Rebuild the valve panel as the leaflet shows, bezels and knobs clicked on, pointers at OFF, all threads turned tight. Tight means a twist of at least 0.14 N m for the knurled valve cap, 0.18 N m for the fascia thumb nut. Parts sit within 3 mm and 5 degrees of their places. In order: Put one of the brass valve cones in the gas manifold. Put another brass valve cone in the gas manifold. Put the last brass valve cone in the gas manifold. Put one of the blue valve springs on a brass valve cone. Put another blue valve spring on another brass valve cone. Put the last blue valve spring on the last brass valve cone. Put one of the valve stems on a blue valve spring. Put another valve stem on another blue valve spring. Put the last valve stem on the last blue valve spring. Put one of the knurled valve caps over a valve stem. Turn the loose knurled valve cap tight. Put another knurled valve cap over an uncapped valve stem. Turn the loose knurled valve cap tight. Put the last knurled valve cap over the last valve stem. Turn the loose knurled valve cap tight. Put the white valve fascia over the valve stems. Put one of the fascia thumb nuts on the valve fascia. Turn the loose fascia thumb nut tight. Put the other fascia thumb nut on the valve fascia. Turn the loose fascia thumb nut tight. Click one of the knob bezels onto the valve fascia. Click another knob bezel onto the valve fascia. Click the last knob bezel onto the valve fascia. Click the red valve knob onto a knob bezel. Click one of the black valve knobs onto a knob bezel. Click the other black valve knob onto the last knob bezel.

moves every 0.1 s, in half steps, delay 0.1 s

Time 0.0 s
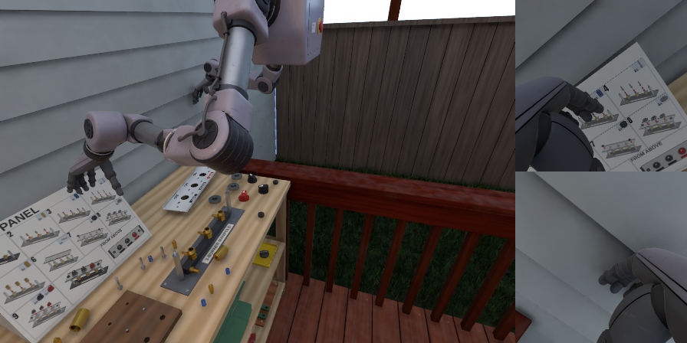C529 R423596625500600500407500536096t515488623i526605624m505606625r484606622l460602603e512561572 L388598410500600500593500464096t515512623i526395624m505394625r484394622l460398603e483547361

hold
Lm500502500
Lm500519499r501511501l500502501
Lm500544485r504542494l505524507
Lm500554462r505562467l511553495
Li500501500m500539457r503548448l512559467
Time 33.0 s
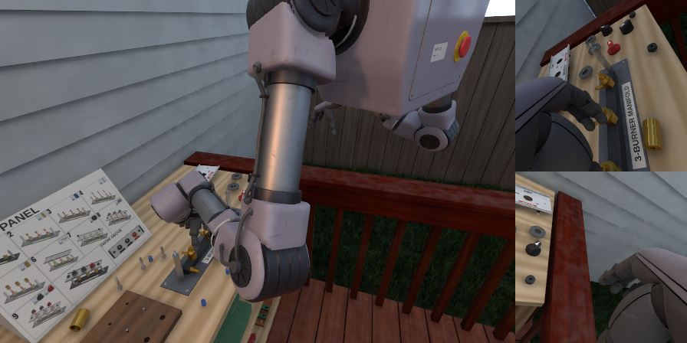C529 R565599512500600500437500578096t515488623i526605624m505606625r484606622l460602603e631577436 L456640398500600500498500400067t515496625i524415626m505413626r489459566l473462559e508574315

L575564469t500491500i499511500m500511500
L558560477t500491500i500505500m500511500
L533550486t500491500i500505500m500505500
L511530495t500495500i500502500
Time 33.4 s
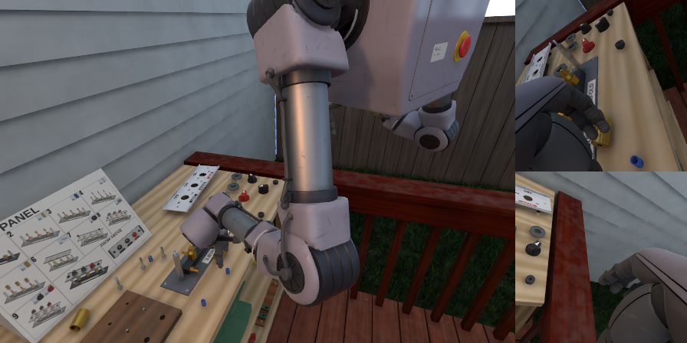C529 R565599512500600500437500578096t515488623i526605624m505606625r484606622l460602603e631577435 L470653392500600500498500400043t515485625i523426626m505427626r489459566l473462559e520574316

Lt500497499i500505499m500504499
Li500502500m500502500
L500500500t500496500
L500504500t500496500i500501500m500501500
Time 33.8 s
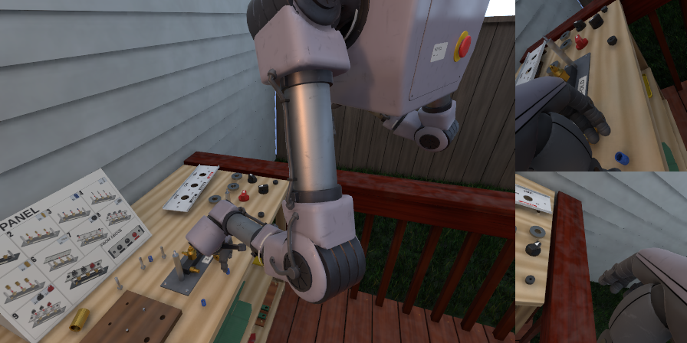C529 R564599512500600500437500578096t515488623i526605624m505606625r484606622l460602603e631577435 L471655392500600500498500400036t515480624i523430625m505429625r489459566l473462559e520574316

L500516504t500498500i500503500m500503500
L501530506t500497500i499506500m500505500
L501536506t500496500m500505500
L500534502t500496500i499506500m500505500
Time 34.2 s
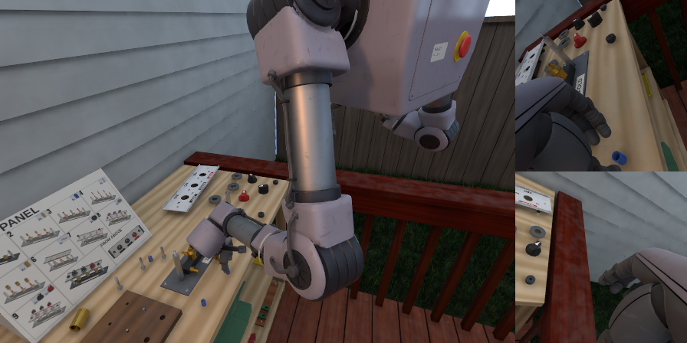C529 R565599512500600500437500578096t515488623i526605624m505606625r484606622l460602603e631577435 L471660393500600500498500400027t515476624i522434626m505433625r489459566l473462559e520576319

L498530500t500496500i499506500m500505500
L500528500t500496500i499506500m500505500
Lt500496500i499506500m500505500
L500506500t500495500i499506500m500505500
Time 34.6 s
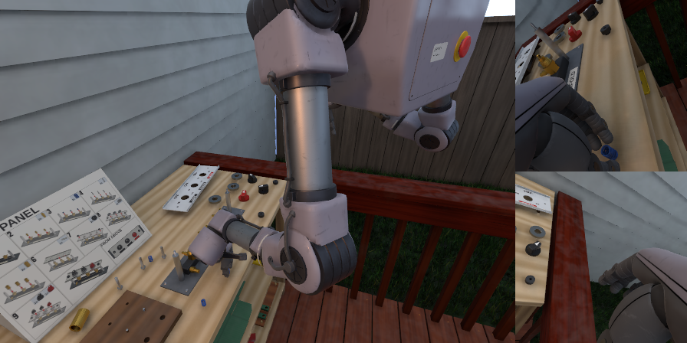C529 R564599512500600500437500578096t515488623i526605624m505606625r484606622l460602603e631577435 L471666393500600500498500400016t515471624i521441626m505440626r489459566l473462559e519577322

Lt500495500i499507500m500506500
Lt500495500m500506500
Lt500499500m500506500
Lt500495498i500504498m500502498
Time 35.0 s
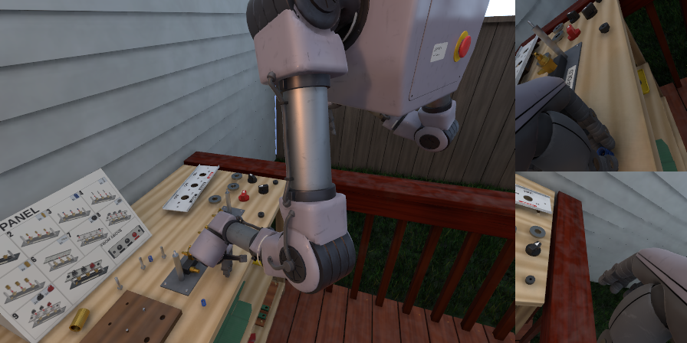C529 R564599512500600500437500578096t515488623i526605624m505606625r484606622l460602603e631577435 L471666393500600500498500400006t515467625i521447626m505445626r489459566l473462559e519577322

Lt501490497i500505498m500502497r500500498l500500498
Lt501486496i500506498m500504497r500500497
Lr500500497l500500497
L500496500t500493498i500504498m500505498r500500497
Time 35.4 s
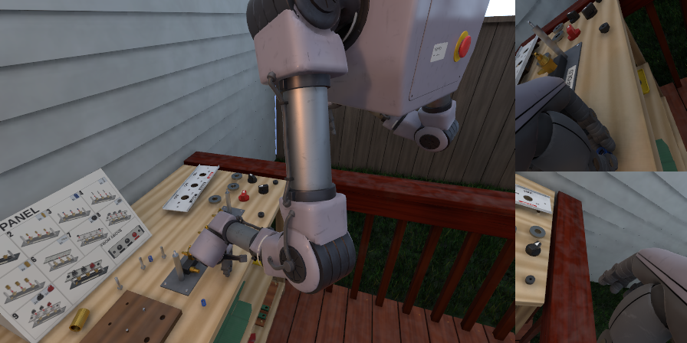C529 R565599512500600500437500578096t515488623i526605624m505606625r484606622l460602603e631577435 L471666393500600500498500400003t516465624i521449626m505445625r489459563l473462558e519577322

L500474502500502500500i500502499m500506497r500500497l500500498
L499452508500504500500i500499500r500500497l500500498
L493446541500510500500r500499497l500500498
L487452578500514500500
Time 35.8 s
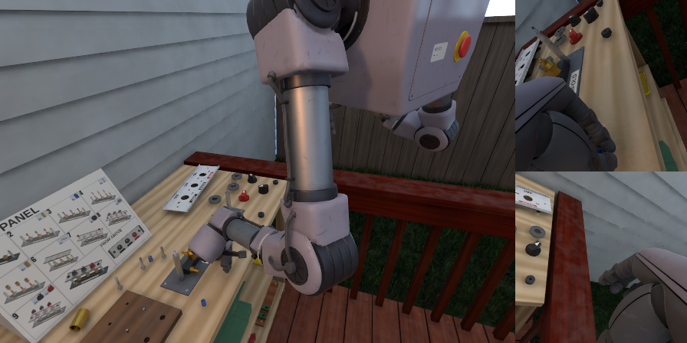C529 R565599512500600500437500578096t515488623i526605624m505606625r484606622l460602603e631577435 L471661394500600500496500400002t516465624i521451625m505444626r489459560l473462555e520576320

L482458605502516500500i500501500r500499498l500499498
L480464605500516500500
L480466603500516500500m500507497r500499498l500499498
L480466605500516500500
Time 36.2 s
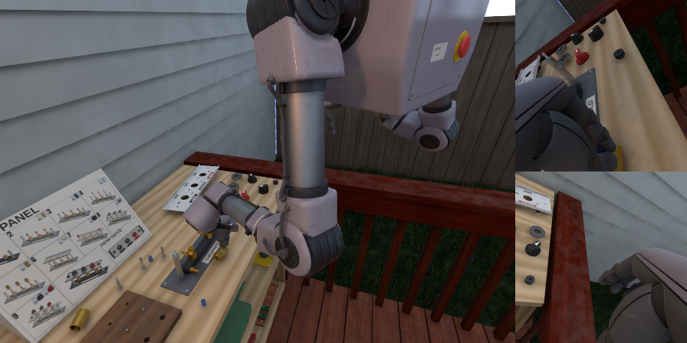C529 R565599512500600500437500578096t515488623i526605624m505606625r484606622l460602603e631577435 L467651414500600500485500401002t516464624i521451625m505444626r488458557l473461553e517582340

L480464607500516500500t499493497m500507496l500499499
L480466605500516500500l500499499
L482466605500518500500
L484470601500516500500
